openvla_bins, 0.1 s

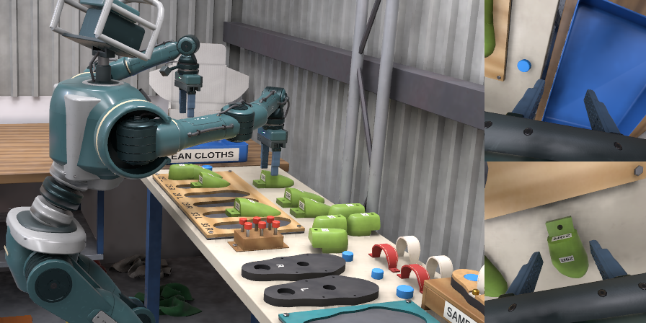R 80 19 2310, -6 97 25, -34 -25 91, 71. L -175 -158 2481, -5 97 25, -41 -24 88, 60. Base. Camera 633, 5 -97 -24

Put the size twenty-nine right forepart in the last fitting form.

128 135 129 128 128 128 165 128 128 128 128 128 128 139 128 128 128
